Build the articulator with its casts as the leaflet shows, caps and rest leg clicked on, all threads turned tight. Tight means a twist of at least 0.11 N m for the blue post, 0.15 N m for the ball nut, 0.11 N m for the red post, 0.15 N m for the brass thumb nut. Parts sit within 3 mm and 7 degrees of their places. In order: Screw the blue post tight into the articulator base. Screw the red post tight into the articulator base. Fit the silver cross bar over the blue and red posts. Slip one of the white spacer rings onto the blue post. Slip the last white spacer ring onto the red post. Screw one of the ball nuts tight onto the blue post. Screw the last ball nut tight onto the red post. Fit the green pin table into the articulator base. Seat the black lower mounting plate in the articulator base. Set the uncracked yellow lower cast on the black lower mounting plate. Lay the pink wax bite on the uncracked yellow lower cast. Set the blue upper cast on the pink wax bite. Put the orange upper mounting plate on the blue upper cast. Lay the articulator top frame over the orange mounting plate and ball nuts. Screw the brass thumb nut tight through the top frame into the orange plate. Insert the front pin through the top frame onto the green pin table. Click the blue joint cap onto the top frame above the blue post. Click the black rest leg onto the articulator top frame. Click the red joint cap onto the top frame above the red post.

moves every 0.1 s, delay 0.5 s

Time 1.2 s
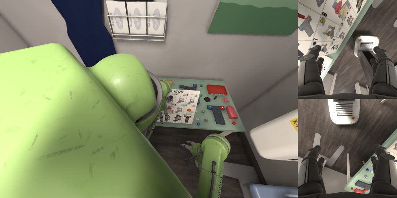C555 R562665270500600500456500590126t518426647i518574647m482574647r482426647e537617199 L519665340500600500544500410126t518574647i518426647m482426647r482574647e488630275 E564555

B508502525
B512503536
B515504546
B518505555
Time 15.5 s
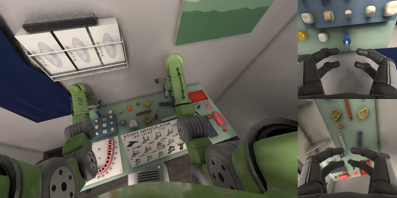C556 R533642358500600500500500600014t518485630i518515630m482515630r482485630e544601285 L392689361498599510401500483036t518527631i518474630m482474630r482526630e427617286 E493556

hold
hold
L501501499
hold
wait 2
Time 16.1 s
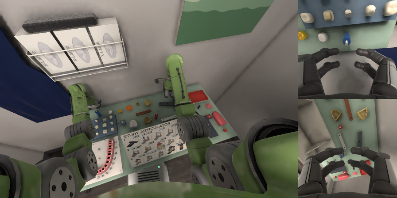C556 R533642358500600500500500600014t518485630i518515630m482515630r482485630e544601285 L392689361498599510401500483036t518527631i518474630m482474630r482526630e427617286 E493556

L502502497
L503507495
L503517495
L502525497
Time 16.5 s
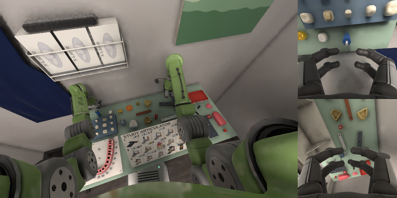C556 R533642358500600500500500600014t518485630i518515630m482515630r482485630e544601285 L392690361498599510401500483036t518527631i518474630m482474630r482526630e427617285 E493556

L501526499
L501522499
L501516499
L501510498
L500503499
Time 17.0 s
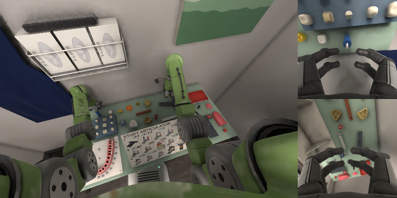C556 R533642358500600500500500600014t518485630i518515630m482515630r482485630e544601285 L392695360498599510401500483036t518527631i518474630m482474630r482526630e427619285 E493556

L501501498
hold
hold
Lt500495500i500503500m500503500r500497500
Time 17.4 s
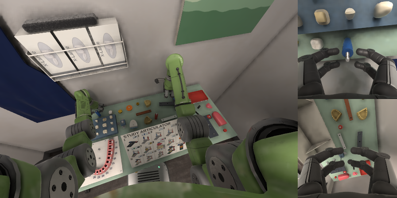C556 R533642358500600500500500600014t518485630i518515630m482515630r482485630e544601284 L393704360498599510401500483036t518527631i518474630m482474630r482526630e427619287 E493556

Lt500489500i500508500m500508500r500492500
Lt500488500i500512500m500512500r500488500
Lt500500499i500502499m500502499r500498499
Lt500499498i500505497m500504497r500496497
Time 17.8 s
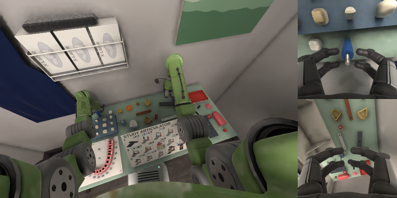C556 R533642358500600500500500600014t518485630i518515630m482515630r482485630e544601285 L393705360498599510402500483036t518527631i518474630m482474630r482526630e427619287 E493556

Lt500495495i500510493m500507494r500493494
L501498499t500492495i500511494m500510494r500490494
L501492499t500491496i500512495m500510496r500490496
L504485498500499500500t500490497i500513496
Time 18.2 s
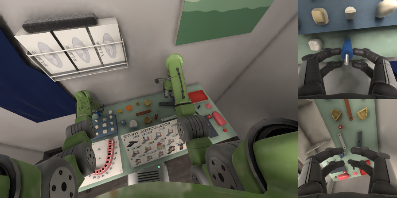C556 R533642358500600500500500600014t518485630i518515630m482515630r482485630e544601285 L393705360498599510401500483022t518518631i518480631m482483630r482517630e427619287 E493556

L512476495500494500500i500514495m500504500r500496500
L522469492500488500500t500490496i500515494m500503501r500497501
L534462488499482499500t500490495i500516492m500503500r500497500
L545460486499478499500
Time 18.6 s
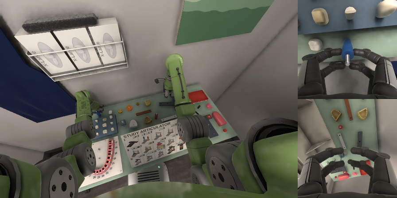C556 R533642358500600500500500600014t518485630i518515630m482515630r482485630e544601284 L393704360498599510401500483020t518518629i518482629m482491624r482509624e427619286 E493556

L553465483499475499500
L556471482499475499500
L558474481499475499500
L558476481499475500500
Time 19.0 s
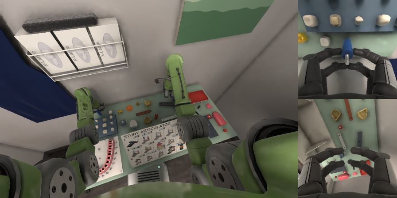C556 R533642358500600500500500600014t518485630i518515630m482515630r482485630e544601284 L401692357497599510405500468019t518517631i518482630m482493626r482507626e433622279 E493556

L559477481499475500500
L559477481499475499500
L559477481499475499500e516494491
L558479481500475500500e516493493
